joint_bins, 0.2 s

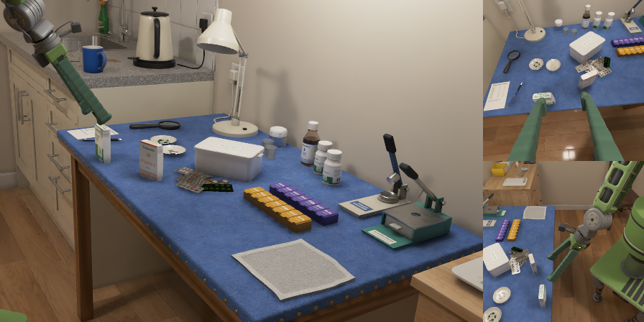R joints -79 41 113 82 -16 -55, 287 622 176, 37 39 -84, 74 -68 1, 96. Torso joints 58. Camera 978 -769 596, -18 92 -34, 98 21 6

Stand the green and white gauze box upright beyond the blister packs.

115 143 107 145 117 123 174 128
